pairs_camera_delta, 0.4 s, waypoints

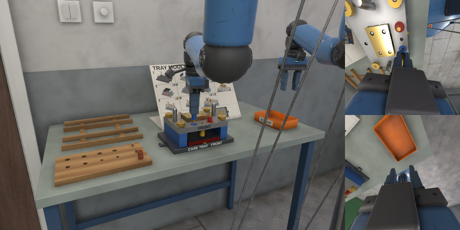R 481 -114 972, 1 95 31, 100 -2 2, 37. L 76 -17 827, 1 95 31, 9 31 -95, 9. Base. Camera 384, -1 -95 -31

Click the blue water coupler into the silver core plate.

R: position x=+0 y=+0 z=+0 | L: position x=+0 y=+12 z=+4 grip=-9 | base forward=+0 left=+0 turn_left=+0.0
